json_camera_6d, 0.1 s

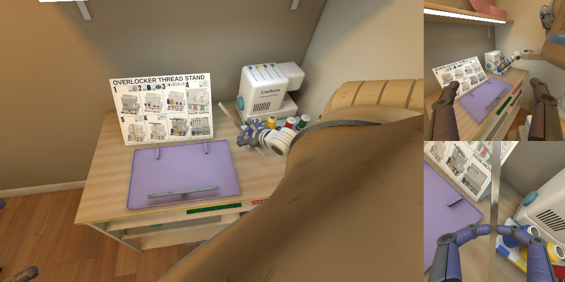R 127 -36 772, -36 -17 92, 68 -72 13, 6, tips 0 -13 129, 0 10 130. L -322 154 300, 65 -50 57, 75 53 -40, 126, tips 0 75 146, 0 -74 147. Base. Head -48 52. Camera 724, 0 -62 -78
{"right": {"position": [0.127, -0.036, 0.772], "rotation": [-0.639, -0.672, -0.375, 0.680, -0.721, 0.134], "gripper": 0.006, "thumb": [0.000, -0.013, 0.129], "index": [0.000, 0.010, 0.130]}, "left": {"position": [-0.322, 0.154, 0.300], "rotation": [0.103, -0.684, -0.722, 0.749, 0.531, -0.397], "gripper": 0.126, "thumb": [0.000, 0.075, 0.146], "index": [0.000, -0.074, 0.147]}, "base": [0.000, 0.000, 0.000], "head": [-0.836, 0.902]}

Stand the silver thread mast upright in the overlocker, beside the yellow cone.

{"right": {"position": [0.168, -0.060, 0.765], "rotation": [-0.521, -0.724, -0.453, 0.772, -0.626, 0.112], "gripper": 0.000, "thumb": [0.000, -0.002, 0.122], "index": [0.000, -0.006, 0.119]}, "left": {"position": [-0.322, 0.154, 0.300], "rotation": [0.104, -0.684, -0.722, 0.749, 0.532, -0.396], "gripper": 0.126, "thumb": [0.000, 0.075, 0.146], "index": [0.000, -0.074, 0.147]}, "base": [0.000, 0.000, 0.000], "head": [-0.836, 0.902]}
